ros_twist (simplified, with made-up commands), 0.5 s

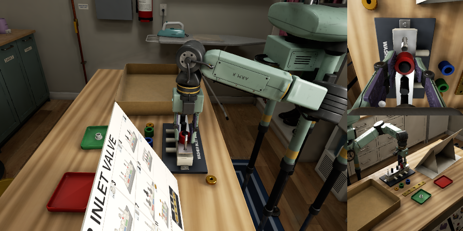R 575 283 973, 0 0 -100, 100 0 0, 33. Base. Camera 638 844 1383, -4 -85 -52, -100 2 4

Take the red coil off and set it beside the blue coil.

twist: {linear: {x: 0.013, y: -0.001, z: 0.098}, angular: {x: 0.00, y: 0.00, z: 0.00}}
gripper: {position: 0.028}
cmd_vel: {linear: {x: 0.000, y: 0.000}, angular: {z: 0.000}}
